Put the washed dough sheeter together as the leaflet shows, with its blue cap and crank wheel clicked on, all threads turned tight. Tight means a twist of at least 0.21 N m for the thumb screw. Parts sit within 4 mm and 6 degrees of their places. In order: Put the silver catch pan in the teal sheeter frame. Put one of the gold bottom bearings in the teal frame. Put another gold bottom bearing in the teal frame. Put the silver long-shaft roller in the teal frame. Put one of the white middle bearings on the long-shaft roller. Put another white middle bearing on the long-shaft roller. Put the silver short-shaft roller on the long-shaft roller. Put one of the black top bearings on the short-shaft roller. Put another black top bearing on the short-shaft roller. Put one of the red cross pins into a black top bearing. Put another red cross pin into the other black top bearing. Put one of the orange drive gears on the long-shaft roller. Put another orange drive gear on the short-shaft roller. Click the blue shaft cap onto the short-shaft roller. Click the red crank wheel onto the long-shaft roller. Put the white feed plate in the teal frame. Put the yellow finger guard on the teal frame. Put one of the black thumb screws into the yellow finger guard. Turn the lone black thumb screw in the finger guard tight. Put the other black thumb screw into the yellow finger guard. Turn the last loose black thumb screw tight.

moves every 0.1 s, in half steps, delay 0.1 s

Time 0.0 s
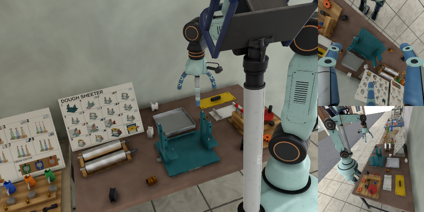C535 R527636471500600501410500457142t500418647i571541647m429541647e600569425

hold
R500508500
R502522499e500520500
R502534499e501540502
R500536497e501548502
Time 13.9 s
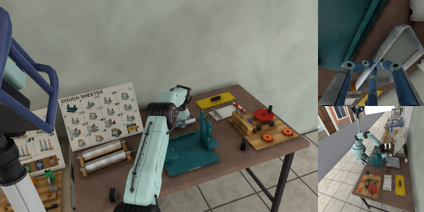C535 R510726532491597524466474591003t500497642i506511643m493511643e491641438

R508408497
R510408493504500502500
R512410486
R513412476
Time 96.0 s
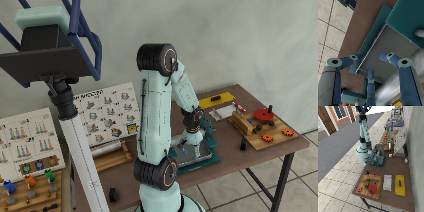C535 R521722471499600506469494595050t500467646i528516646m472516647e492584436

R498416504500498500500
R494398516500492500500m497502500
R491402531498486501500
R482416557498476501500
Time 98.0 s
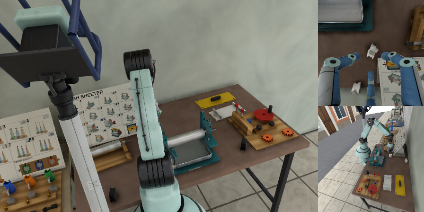C535 R467713530500600499402500521058t500463646i532518647m468519647e474597459

R486528505501496502500
R494512502
hold
hold
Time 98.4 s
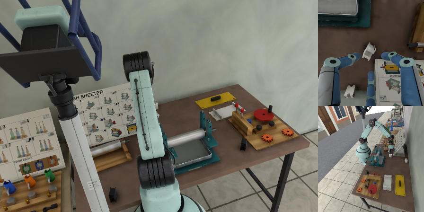C535 R464718531500600500402500518058t500463646i532518647m468519647e472601464

hold
hold
R500524500
R501550502500502500500
R500558503
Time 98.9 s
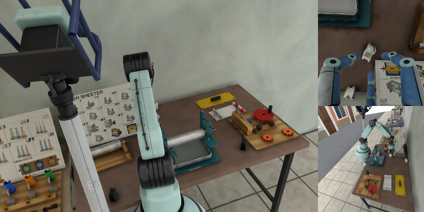C535 R464722531500600500402500518058t500463646i532518647m468519647e472602465

R500552500
R499540498
R500526500
R500514500
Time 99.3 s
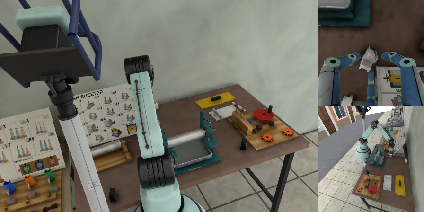C535 R464732531500600500402500519058t500463646i532518647m468519647e471608470

hold
hold
hold
Rt500511501i490494500m510494500
hold
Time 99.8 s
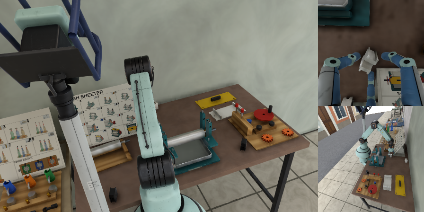C535 R464733531500600500402500519057t500463646i532518647m468518647e471609471

Rt500512500i489494500m511494500
Rt500503499i498499499m502499499
Rt500506498i494497498m506496498
Rt500510496i489493495m512492495
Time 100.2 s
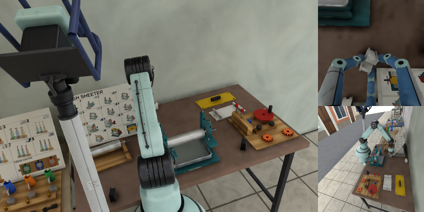C535 R464733531500600500402500519036t500474647i522513646m478513647e471609471

Rt500514494i484490492m516490492
Ri488491494m512491494
Rt500515494i492490495
Ri497491498m504490497
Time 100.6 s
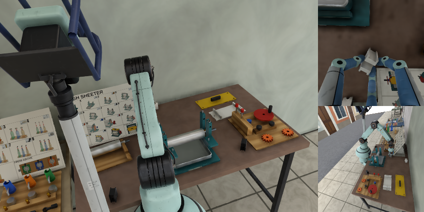C535 R464733531500600500402500519023t500475646i512511643m487511643e471609471

Rt500514495i498490498m503490497
hold
Rt500515494i498489497m502489497
R500486500
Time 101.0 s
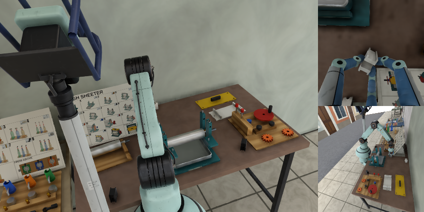C535 R464733531500600500402500519023t500475647i513510644m487511644e471609471

R500464500i499489497m501489497
R509440496500498500500
R526422489499496498500
R544416483499492498500i500489498m500489498
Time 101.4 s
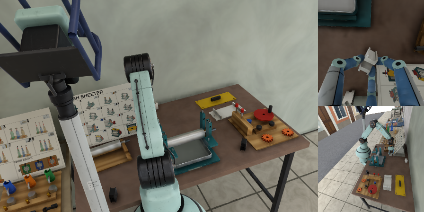C535 R465726531500600500402500518023t500474647i513510644m487510644e472605467

R560422477500488500500
R569428473498486501500t500516493i501489498m499489498
R573430472497486500500
R578432471499486498500
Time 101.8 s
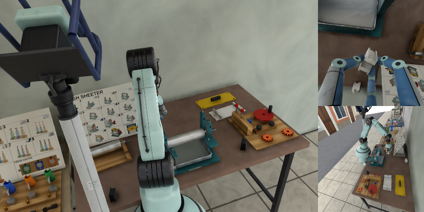C535 R479707525500600500400500509024t500474647i513510644m486510644e478594456

R578436471499486498500
R578438468497486500500
R581440469499484498500
R583440468499484498500
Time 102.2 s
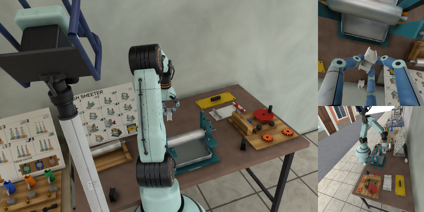C535 R497692518500600499400500498024t500474647i514509644m486509644e483588445

R583442468499484498500
R586446468500484500500
R587450467500482500500
R589456466499482498500
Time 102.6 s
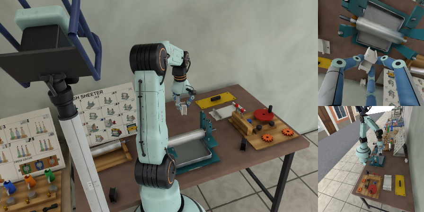C535 R515680511500600500401500485024t500474647i514509644m486509644e486584437

R592464466499482498500
R586484468500482500500
R570516474500486500500t500518493
R549530482500490500500
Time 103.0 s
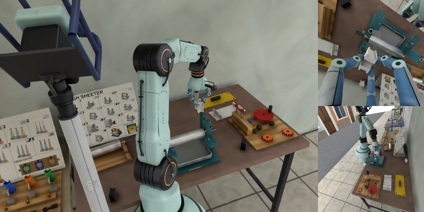C535 R532674504500600500404500473024t500474647i514509644m486509644e490583434

R527522490
R513510493500498497500
hold
hold
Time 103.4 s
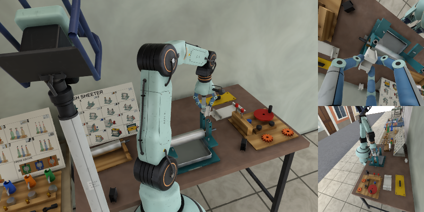C535 R539679502500600500405500469024t500474647i514509644m486509644e493584436

hold
hold
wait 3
R498504497498502494500
R497506495499502488500
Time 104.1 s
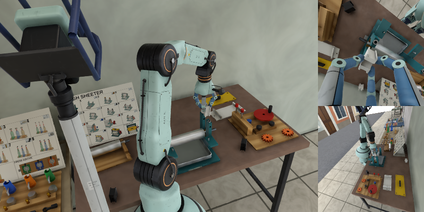C535 R539679501500600500405500469024t500474647i514509644m486509644e492584436

R498510497
R499514498500500497500
R500518500
R500518500
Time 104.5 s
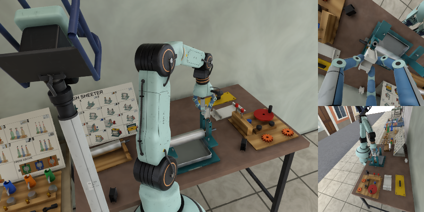C535 R539681501505600500405505470024t500474647i514509644m486509644e491583435

R499518498
R500520500
R500528500
R500536500
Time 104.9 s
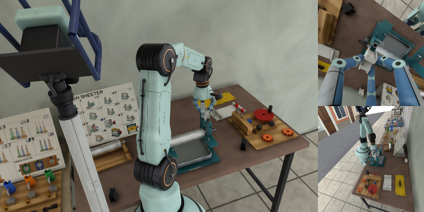C535 R539685501506600500405505469024t500474647i514509644m486509644e492584436

R500544500
R499550498502500499500
R499552498503500500500
R499552498
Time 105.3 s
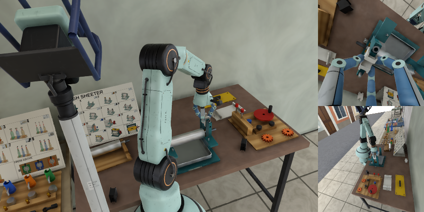C535 R539695501506600500405505469024t500474647i514509644m486509644e494586440

R500544500503500500500
R500538500
R502528499
R500520500
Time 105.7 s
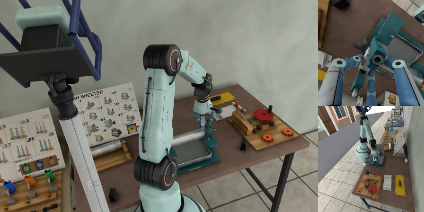C535 R539705501505600502405505470024t500474647i514509644m486509644e497588444

R499512498
R499504498
hold
hold
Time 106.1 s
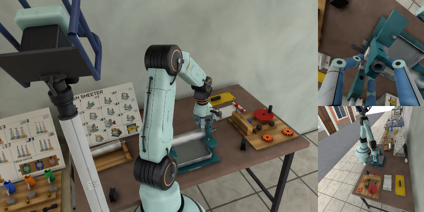C535 R539708501505600502405506469024t500474647i514509644m486509644e497589445

hold
Rt500513495i499495499m501495499
Rt500504499i500498500m500498500
Rt500499500i501501500m499501500
Rt500496500i503501500m497501500
R500502500t500495499i507503500m493503500
Rt500494499i513505501m488505501
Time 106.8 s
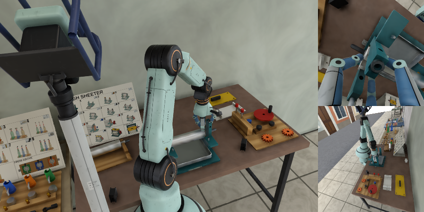C535 R539708501505600502405506469029t500470647i516511644m484511644e497589445

Rt500498500i510505502m490504502
hold
Ri503501501
Rt500501500
hold
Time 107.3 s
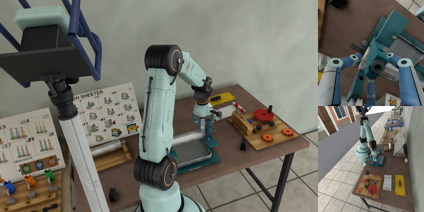C535 R539708501505600502405506470047t500468647i527516646m473515646e497589446

Rm499501500
hold
R500496500t500495500i505503501m495503501
R500476500m495503500
R500454500
R500430500
